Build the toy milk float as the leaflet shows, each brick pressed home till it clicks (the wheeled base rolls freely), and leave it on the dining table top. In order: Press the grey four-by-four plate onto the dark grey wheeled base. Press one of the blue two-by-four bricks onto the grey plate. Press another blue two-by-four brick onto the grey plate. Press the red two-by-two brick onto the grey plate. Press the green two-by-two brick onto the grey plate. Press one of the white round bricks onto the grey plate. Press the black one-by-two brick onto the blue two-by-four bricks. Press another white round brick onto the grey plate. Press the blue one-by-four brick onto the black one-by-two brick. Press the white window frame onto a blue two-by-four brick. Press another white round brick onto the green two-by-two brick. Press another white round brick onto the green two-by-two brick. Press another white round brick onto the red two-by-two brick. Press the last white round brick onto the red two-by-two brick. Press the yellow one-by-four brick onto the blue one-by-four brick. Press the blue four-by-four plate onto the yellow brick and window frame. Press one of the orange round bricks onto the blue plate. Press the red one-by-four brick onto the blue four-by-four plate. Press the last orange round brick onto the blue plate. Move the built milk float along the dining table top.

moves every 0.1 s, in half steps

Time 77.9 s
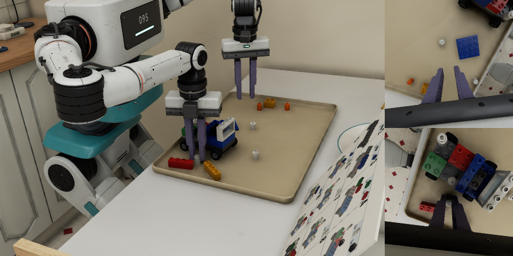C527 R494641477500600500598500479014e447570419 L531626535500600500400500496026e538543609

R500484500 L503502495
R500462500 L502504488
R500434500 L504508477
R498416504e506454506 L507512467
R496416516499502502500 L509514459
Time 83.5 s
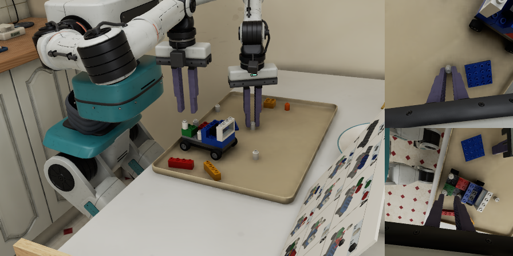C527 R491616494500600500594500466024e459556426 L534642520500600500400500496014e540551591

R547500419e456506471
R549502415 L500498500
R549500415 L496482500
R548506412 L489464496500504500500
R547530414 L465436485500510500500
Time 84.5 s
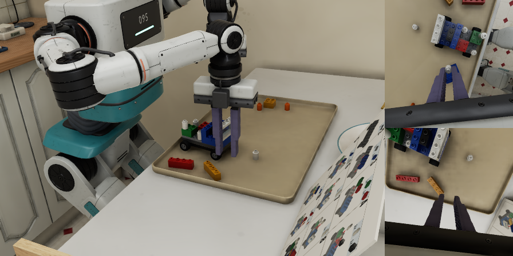C527 R512626455499600500594501466024e447564419 L511617511501600500401501516014e534538581

L407502462499524502500
L412504465499522502500e474494443
L432512474499516502500
L456518480499512502500
R500500500 L480514491
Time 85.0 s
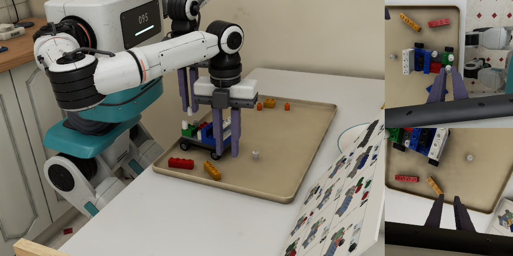C527 R512626455500600500594500466024e447564419 L491620502500600500406500534014e528538566

hold
hold
L500500500
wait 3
L499502502
L501506503
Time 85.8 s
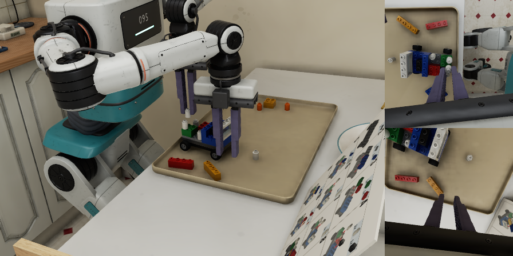C527 R512626455500600500594500466024e447564419 L490620502500600500406500534014e528538566

L502512501
L500516500
L498518499
L498518499
L501514498
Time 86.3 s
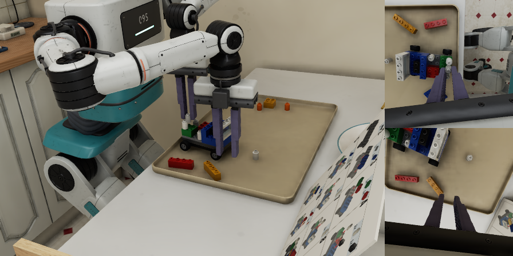C527 R512626455500600500594500466024e447564419 L490625502500600500406500534014e528541565

L500508500
L498506499
L498508499
hold
hold
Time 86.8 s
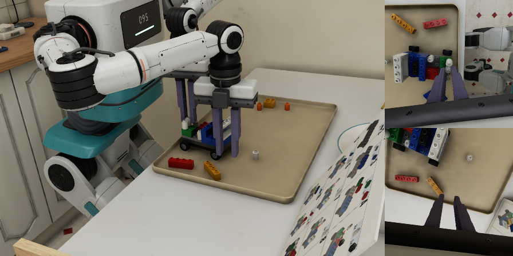C527 R512626455500600500594500466024e447564419 L490627502500600500406500534014e528541564

hold
L500506500
L500508500
L500508500
hold
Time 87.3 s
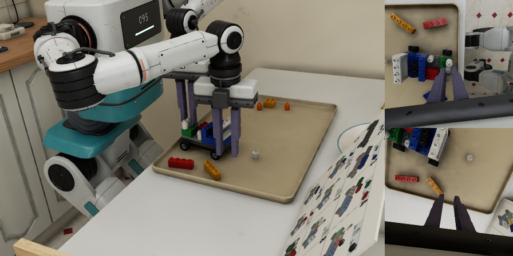C527 R512626455500600500594500466024e447564419 L490627502500600500406500534014e528542564

hold
L500502500
L500500500500500500510
L500500500500500500508
hold
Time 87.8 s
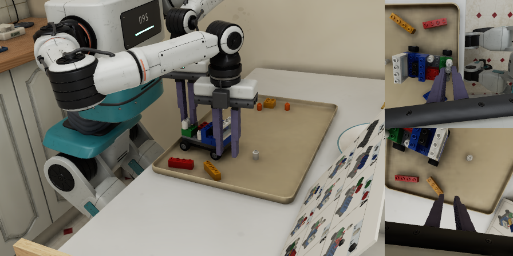C527 R512626455500600500594500466024e447564419 L490627502500600500406500534014e528542564

hold
R503500504500498500500 L503496499
R511502513500492500500 L502482501
R522506526500486500500 L500468500
R539512544500478500500 L501466503500504500500e495478509
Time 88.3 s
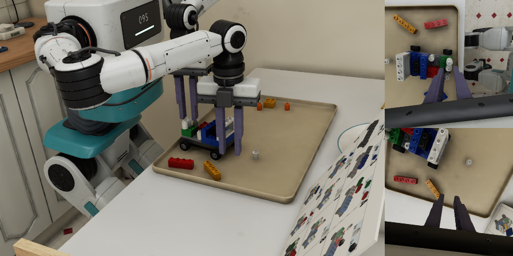C527 R514626457500600500595500470024e450564420 L490624502500600500406500534022e528540565

R553518561500468500500 L505472512500512500500
R560520569500464500500 L515484535500532500500
R558518568501466498500 L526494557500554500503
R545514552501474498500 L533500573500572500500
R530508532501482498500 L537502582500580500500e533516585
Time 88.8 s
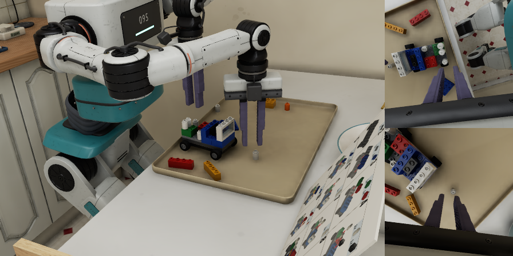C527 R529631475499600500600501501024e468567432 L495619514500600499427500568022e534540578

R514504517 L537500586501582498500e526514590
L537500586503584499500e522522592
L537500586503584499500e517526598
L537502586501584498500e509526601
L538516585502584501500e502532601
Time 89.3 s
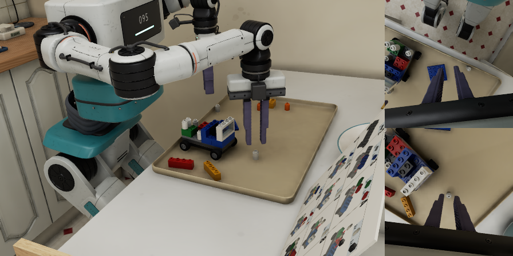C527 R531632477500600500600500504024e469567434 L506620538500600499498501600025e539547605

R500500500 L536530579502578501500
L527532563503560499500
L516526541501540498500
L507514520501522498500
hold
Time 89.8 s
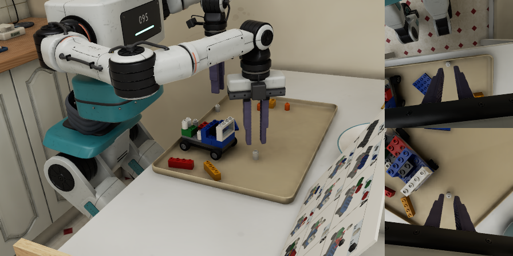C527 R531632477500600500600500504024e469567434 L512626553500600499546500589025e538555623

hold
hold
hold
R500528500
R500554500
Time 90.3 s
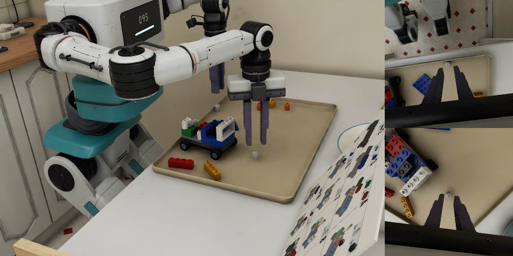C527 R531634477500600500600500504024e469568434 L512626553500600500546500589025e538554623

R500548500e500516500
R502526501
R502508501
R500502500
R498500499498500499476
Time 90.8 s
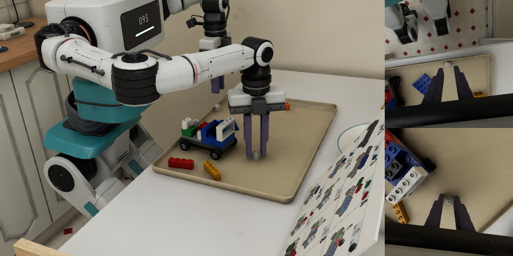C527 R531641477500600500600500504024e470571434 L512626553501600500546500589025e538555623

hold
R500500500
hold
hold
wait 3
R500484500
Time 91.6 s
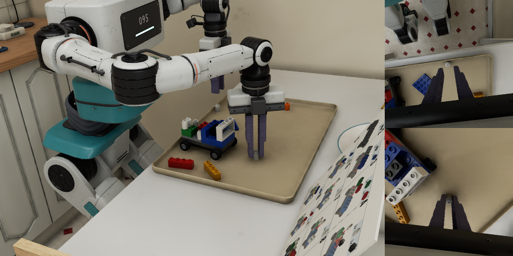C527 R531641477500600500600500504014e470570434 L512626553500600500546500589025e538555623

R500462500
R500434500
R497414501
R485404510501508503500
R471408520501518503500
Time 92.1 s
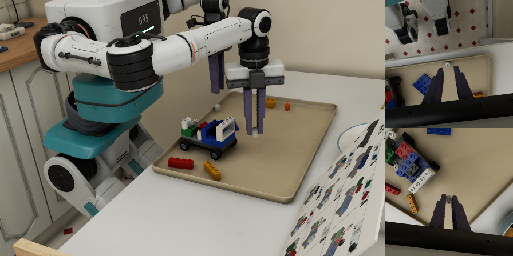C527 R530622478500600500600500502014e469562434 L512626553500600500546500589025e538555623

R451438535500528500500
R433470543500536500500
R422490551501544503500
R419500556501548503500
R421502557502546501500e493484496
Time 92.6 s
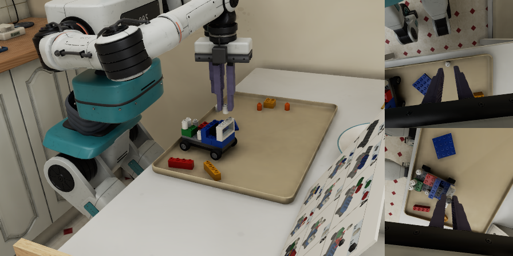C527 R512613490500600499594499466014e466556432 L512626553500600500546500589025e538555623

R426508551502540501500
R443534537501532503500
R463560525501522503500
R481554514502510501500
R493532505
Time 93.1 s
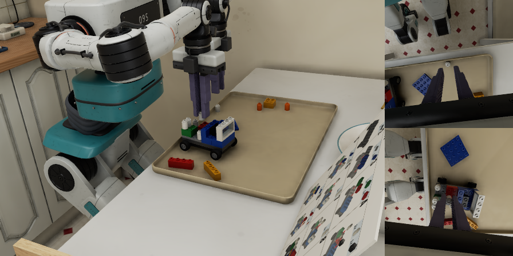C527 R498623499500600499582500443014e466558432 L512626553500600500546500589025e538554623

R499514502
R500504500
hold
hold
R500500500500502500500
hold
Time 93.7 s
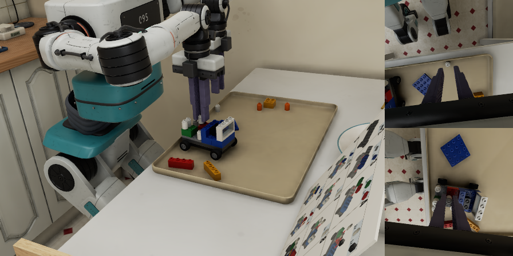C527 R498625500500600500582500443014e466559432 L512626553500600500546500589025e538554623

R500500500500500500500
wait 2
R500502500
R500504500
R500504500
R500506500
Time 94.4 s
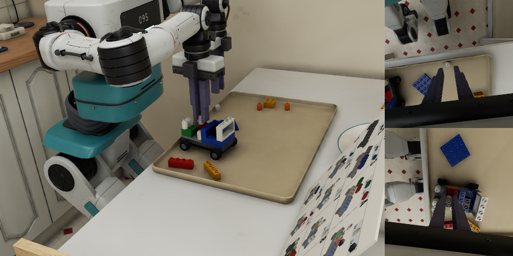C527 R498625500500600500582500443014e466560431 L512626553500600500546500589025e538554623

R500508500
R500508500
R500510500
R500512500
hold
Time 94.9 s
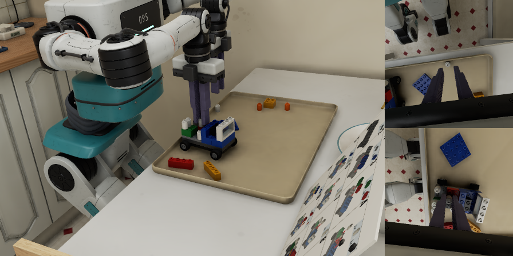C527 R498627500500600500582500443014e466561431 L512626553500600500546500589025e538554623

hold
R500504500 L504526497
R500500500 L505548496
L503542495
L502530496
